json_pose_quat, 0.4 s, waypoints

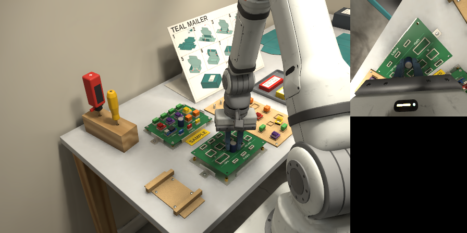R 398 -220 51, 0 0 -100, 69 72 0, 21. Base. Camera -37 409 715, 59 -55 -59, -70 -71 -4
{"arm": {"position": [0.398, -0.220, 0.051], "rotation": [0.000, -0.371, -0.929, -0.001], "gripper": 0.021}, "base": [0.000, 0.000, 0.000]}

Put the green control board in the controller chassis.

{"arm": {"position": [0.397, -0.220, 0.043], "rotation": [-0.001, -0.372, -0.928, -0.001], "gripper": 0.000}}
